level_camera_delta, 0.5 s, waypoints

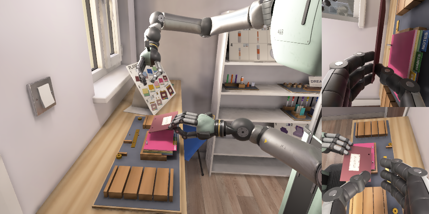R -52 206 800, -6 70 -71, -100 -1 7, 16, tips 0 -17 144, 23 16 146, 0 16 147, -23 16 147. L 51 344 643, -94 12 32, 13 99 2, 0, tips 0 6 144, 23 -8 146, 0 -8 146, -23 -7 146. Base. Camera 455, 0 38 92, 100 0 0

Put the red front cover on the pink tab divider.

R500500500500500500501t500499500 L505511504498496509500t500473482i500516492m500516492r500517492 B500500500
